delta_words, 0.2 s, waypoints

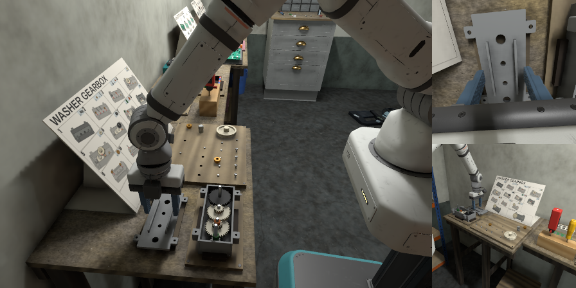R -123 482 428, 0 100 0, 100 0 -9, 58. Base. Camera 517, 1 57 82, 100 -1 0

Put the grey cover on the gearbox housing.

R down 9 B500500500
